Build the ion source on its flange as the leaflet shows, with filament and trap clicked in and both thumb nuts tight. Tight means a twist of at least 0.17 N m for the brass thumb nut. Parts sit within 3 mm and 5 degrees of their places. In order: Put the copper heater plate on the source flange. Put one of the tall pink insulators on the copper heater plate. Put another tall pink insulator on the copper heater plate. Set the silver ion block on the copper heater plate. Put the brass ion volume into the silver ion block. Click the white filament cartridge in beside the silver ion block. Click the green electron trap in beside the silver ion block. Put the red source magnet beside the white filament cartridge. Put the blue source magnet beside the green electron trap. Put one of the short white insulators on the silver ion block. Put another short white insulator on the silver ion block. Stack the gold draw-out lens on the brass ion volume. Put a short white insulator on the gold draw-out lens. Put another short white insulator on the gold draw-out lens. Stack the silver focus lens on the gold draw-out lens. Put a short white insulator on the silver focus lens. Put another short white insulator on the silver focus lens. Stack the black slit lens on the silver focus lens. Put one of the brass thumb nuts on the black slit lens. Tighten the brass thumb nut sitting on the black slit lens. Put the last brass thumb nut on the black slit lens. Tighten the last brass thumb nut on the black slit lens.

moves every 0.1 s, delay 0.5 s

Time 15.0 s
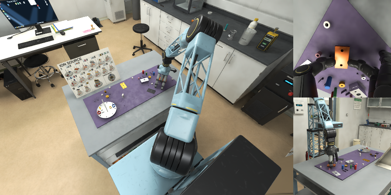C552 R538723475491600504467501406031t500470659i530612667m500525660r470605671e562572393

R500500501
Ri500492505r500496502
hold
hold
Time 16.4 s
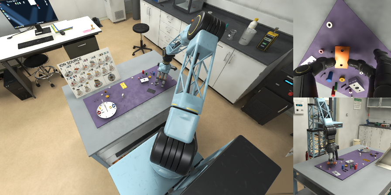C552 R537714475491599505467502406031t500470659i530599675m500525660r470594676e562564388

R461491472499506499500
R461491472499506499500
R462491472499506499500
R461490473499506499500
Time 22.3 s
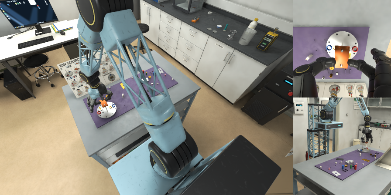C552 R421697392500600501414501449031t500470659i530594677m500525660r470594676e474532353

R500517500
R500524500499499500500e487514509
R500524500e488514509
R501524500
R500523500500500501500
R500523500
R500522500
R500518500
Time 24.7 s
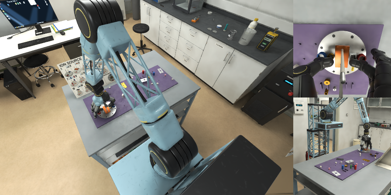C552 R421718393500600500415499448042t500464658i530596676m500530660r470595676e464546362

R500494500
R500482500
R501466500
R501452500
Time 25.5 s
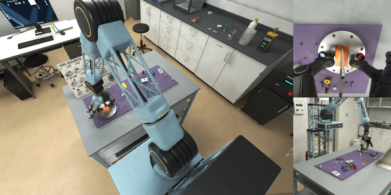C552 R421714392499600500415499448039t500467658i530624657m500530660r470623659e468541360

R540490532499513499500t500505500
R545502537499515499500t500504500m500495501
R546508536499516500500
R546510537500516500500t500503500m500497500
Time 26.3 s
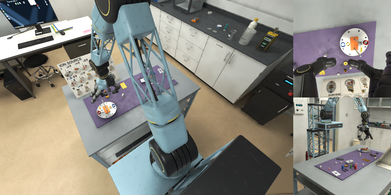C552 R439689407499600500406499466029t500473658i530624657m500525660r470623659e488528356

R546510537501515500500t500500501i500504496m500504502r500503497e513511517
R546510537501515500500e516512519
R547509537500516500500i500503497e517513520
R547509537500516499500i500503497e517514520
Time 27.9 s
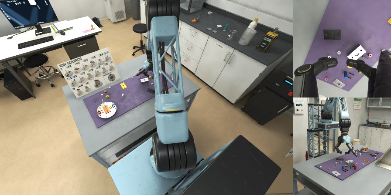C552 R514705466499600499415500552023t500475658i530617664m500522660r470622659e517553388

R531507524501510499500i500505496
R525507520501508499500
R518508514500506500500
R511511508i500502498
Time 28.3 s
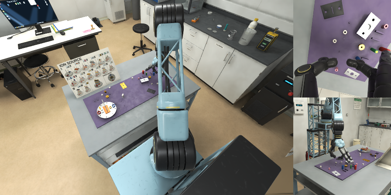C552 R534709481499600499429500571023t500475658i530620661m500522660r470622659e525564395

R505510504501501500500
R500506501
hold
hold
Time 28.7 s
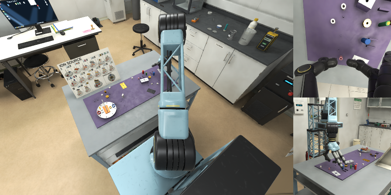C552 R545711489500600500438500578023t500475658i530623658m500522660r470622659e530572399

hold
hold
hold
hold
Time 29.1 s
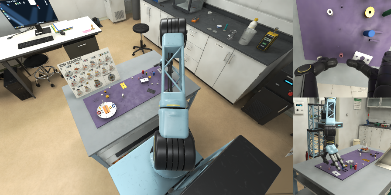C552 R546715491500600500439500579023t500475658i530623659m500522660r470622659e530575401

R499500500
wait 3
R501508499
R502517499
R502522499
R501521500
R500516499
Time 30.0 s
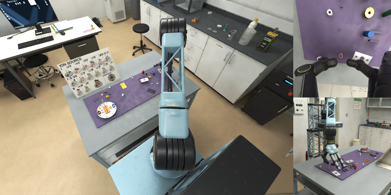C552 R546715491500600500439500579023t500475658i530623659m500522660r470622659e530575400

R500511500
R501506500
hold
hold
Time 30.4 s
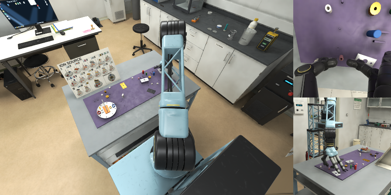C552 R547722490500600500439500579023t500475658i530623659m500522660r470622659e531579402

Rt500502500i500502498m500498500r500503498
Rt500505500m500495500
Rm500495500
Rt500504500m500495500
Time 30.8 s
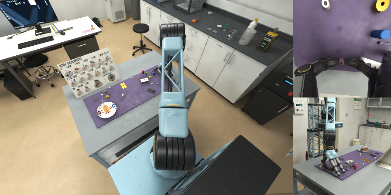C552 R547725491500600500439500579023t500475658i530623659m500522660r470622659e531582403

Rt500503500m500495500
Rt500503500m500495500
Rt500499500m500499500
Rt500500499i500501499m500497498r500498502
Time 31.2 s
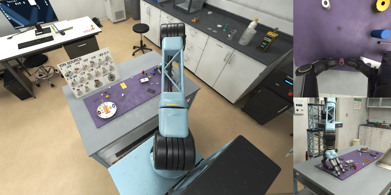C552 R547725491500600500439500579016t500479658i530622659m500518660r470624657e531582403

Rt500502498i500497502m500494496r500493506
Rt500504498i500493505m500493496r500493506
Rt500504498i500492506r500492506
Rt500505498i500493505m500493497r500492506
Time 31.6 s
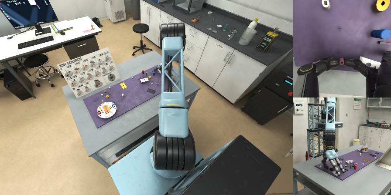C552 R547725491500600500439500579012t500480658i530622659m500515661r470625657e531581403

Ri500494504r500492506
Rr500492505
R501500498i500496503r500492505
R501496498r500492505
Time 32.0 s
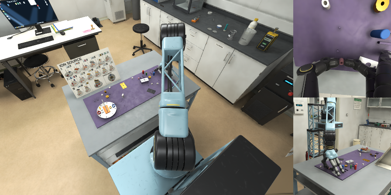C552 R547725491499600501439499579009t500481657i530615665m500514659r470618663e531581403

R501488498r500492505
R500478498r500492505
R494470495499499499500r500492505
R486467490499497499500r500491504
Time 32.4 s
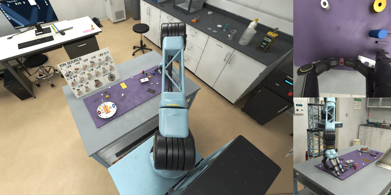C552 R547724491499600501439498579009t500481657i530609669m500514660r470611667e532581403

R473473481499493500500
R462482473500490500500
R456490467500489500500r500498501
R454492465499488500500
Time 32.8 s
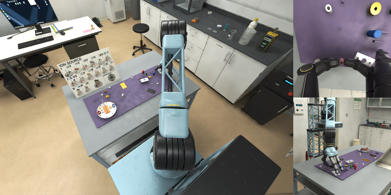C552 R546717490500600500439499579009t500481657i530607671m500514660r470602673e531575400

R454493465499488500500e476475483
R455493465499488500500
R454493466499488500500
R454493466499488500500
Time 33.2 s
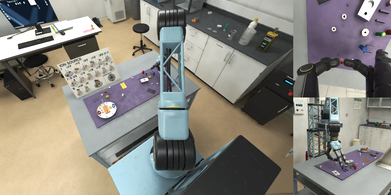C552 R533709480500600501430499571009t500481657i530607671m500514660r470595676e524562394

R454493466499488500500
R454493465500488500500
R454492465500488500500
R453493465499488500500
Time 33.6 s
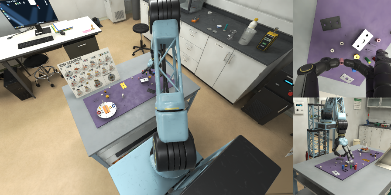C552 R514706466500600500419500558009t500481657i530607671m500514660r470594676e515552387

R453493466499488500500
R454493466499488500500
R455492465500488500500
R455493465499488500500
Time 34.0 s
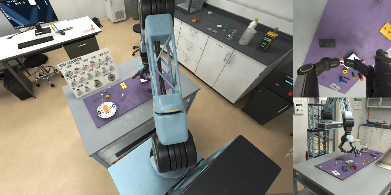C552 R493702451500600501409500542009t500481657i530607671m500514660r470594676e507544380

R453493465499488501500
R454494466499488501500
R454493466500488500500
R454493465500489500500e475492480
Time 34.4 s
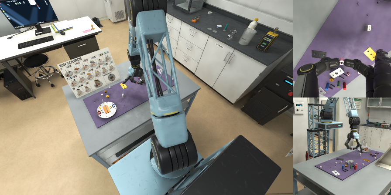C552 R477700439500600500404500528009t500481657i530607671m500514660r470594676e498538372

R454493466500489500500
R455493466499488500500
R456493467499488500500
R457493468499489500500
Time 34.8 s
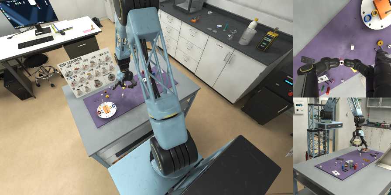C552 R458697425500600500401500511009t500481657i530607671m500514660r470594676e490534365

R460494470500490501500
R465495474500491501500
R471496478500492500500
R475496482500493500500
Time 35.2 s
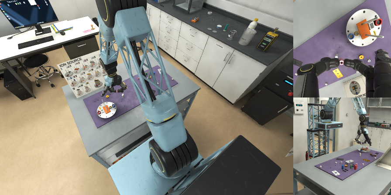C552 R439695412500600500400500495009t500481657i530607671m500514660r470594676e481532358

R480498486500495500500
R487502491500497500500
R493504494499498500500
hold
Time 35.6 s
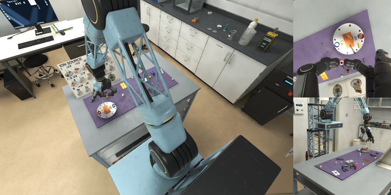C552 R425693401500600500402500482009t500481657i530607671m500514660r470594676e475531352

R500500500500500501500
hold
hold
hold
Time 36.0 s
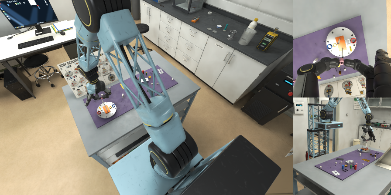C552 R419693396500600500403500476009t500481657i530607671m500514660r470594676e472532351

hold
hold
hold
hold
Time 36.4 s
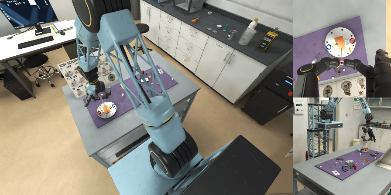C552 R418693396499600500403499476009t500481657i530607671m500514660r470594676e472532351

hold
hold
R501500500
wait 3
R501503499
R502505498
R501506499
R500505501
R500505501
R500506500
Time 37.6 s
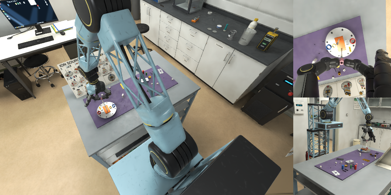C552 R419693396499600500403499476009t500481657i530607671m500514660r470594676e472532351

R500514500
R500523500
R500530500
R500534500
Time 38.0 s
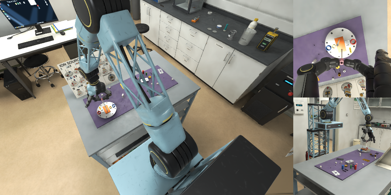C552 R419696396499600500403499476009t500481657i530607671m500514660r470594676e471533352

R500533500
R501532500
R501525499
R501517499t500503499m500495498
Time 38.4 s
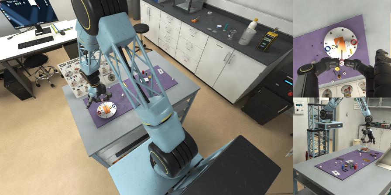C552 R419702396500600500403500476008t500482657i530607671m500513659r470594676e468538356

R500508500t500501500m500498500
Rt500499500m500500499
Rm500500499
Rt500499499m500501499
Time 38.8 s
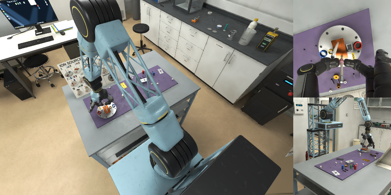C552 R419715396500600499403500477008t500482657i530607671m500513659r470594676e462546361

Rt500499500m500501500
Rt500497500m500503500
Rt500495500m500504500
Rt500496500i500502499m500504500r500504498
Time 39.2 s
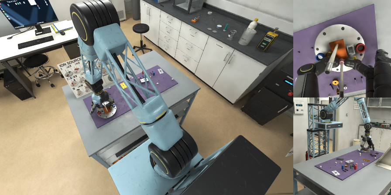C552 R419719396500600500403499476010t500481658i530607671m500515660r470594676e461547362

Rt500499500i500508495m500503500r500515492
Ri500511492r500520489
Ri500511491r500519488
Rt500500501i500509492r500514490
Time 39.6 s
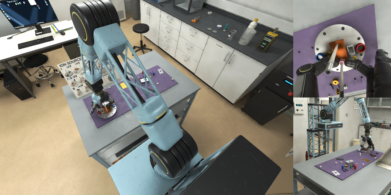C552 R419719396499600500403499476014t500479657i530607671m500517660r470594676e461547362

Ri500508493r500510492
Rm500501500r500507494
hold
R500493500
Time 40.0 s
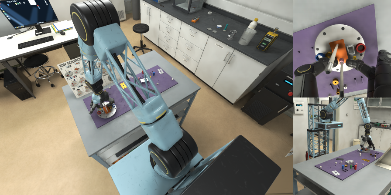C552 R419719396499600500403499476020t500477657i530615665m500520660r470611668e461547362

R500481500i500505496
R500465500
R501452500i500502498
R501447500
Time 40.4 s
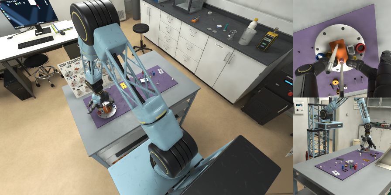C552 R419719396499600500403499476021t500476658i530621661m500521660r470623658e461547362

R502451502
R507465508500501499500e516482486
R515483517499503499500e512493498
R524500528499504499500t500499500m500501501
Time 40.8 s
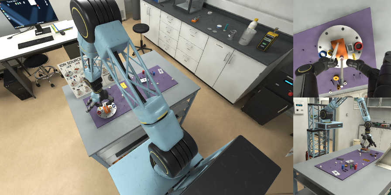C552 R419709396499600500403499476021t500476658i530625657m500521660r470624657e467539357

R534509537499505500500
R539514542500506500500m500501500
R541514543500506500500
R539515542500506500500
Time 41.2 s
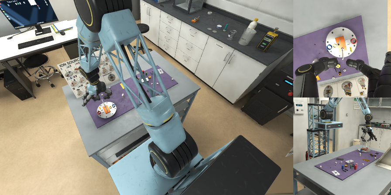C552 R421692398500600501403500477021t500476658i530624657m500521660r470624657e474530351

R539514543500506500500
R541514543501506500500
R541514543501505500500
R540514543501506500500
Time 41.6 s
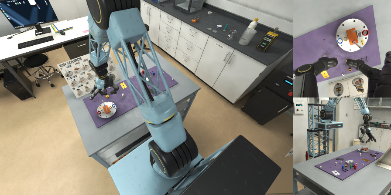C552 R434695412500600500401500484023t500476658i530624657m500522660r470624657e481534361

R539514544500506500500
R537514546501506500500
R534514547501505500500
R529513549501505500500
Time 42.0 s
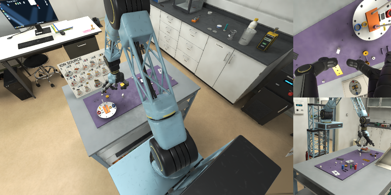C552 R451701430500600499400500492023t500476658i530624657m500522660r470624657e489541371

R525512550500505500500
R521511547500505500500
R518510542501504500500
R515508535501503500500
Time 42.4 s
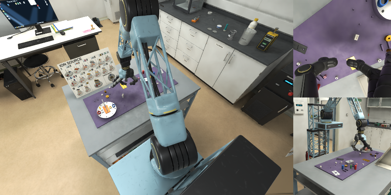C552 R466707448500600500400500500023t500476658i530624657m500522660r470624657e497549382

R512506530501503500500
R510505524501503500500
R507504519
R505503511
